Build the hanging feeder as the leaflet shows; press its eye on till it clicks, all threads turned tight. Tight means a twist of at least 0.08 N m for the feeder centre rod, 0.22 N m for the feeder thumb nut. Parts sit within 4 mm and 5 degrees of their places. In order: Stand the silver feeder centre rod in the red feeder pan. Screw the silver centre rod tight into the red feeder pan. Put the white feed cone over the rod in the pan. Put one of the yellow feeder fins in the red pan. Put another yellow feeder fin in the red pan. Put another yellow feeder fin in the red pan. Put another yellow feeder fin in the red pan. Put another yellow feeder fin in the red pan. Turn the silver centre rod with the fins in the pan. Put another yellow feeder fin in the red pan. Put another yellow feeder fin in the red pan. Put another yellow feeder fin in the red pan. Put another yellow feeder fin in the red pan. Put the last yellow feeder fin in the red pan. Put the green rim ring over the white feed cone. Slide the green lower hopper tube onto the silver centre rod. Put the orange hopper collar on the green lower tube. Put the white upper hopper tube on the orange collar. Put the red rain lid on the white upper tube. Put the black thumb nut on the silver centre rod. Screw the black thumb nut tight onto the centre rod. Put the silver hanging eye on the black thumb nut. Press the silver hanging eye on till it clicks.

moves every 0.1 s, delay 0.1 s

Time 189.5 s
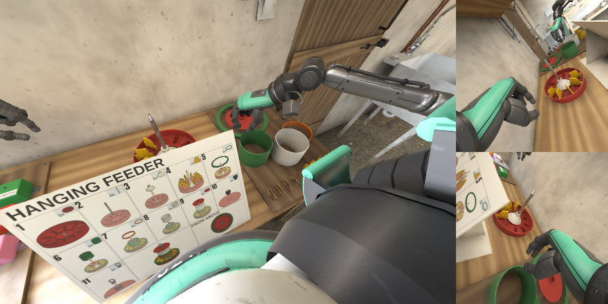C554 R524587339491600503405490529016t515531625i524562626m506562626r490540566l478539559e621542285 L386573316524594522430533437005t515467625i516439626m506456575r490460566l478461560e386543216 E469550

R553514489499485499500
R552511488500483499500
R552511488500482499500
R552511487499481500500e500508476
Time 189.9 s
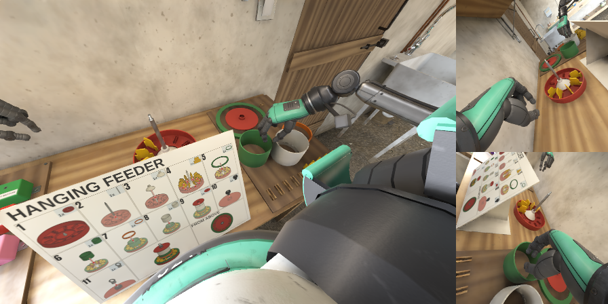C554 R546593334489599501401489505016t515531625i524562626m506562626r490540566l478539559e624547267 L386574316524595522430533437005t515467625i516439626m506456575r490460566l478461560e386543216 E469550

R553511487499480500500e499508481
R553511487499480499500e499504488
R552512486499480499500e500500491
R550514486499480499500e500499497
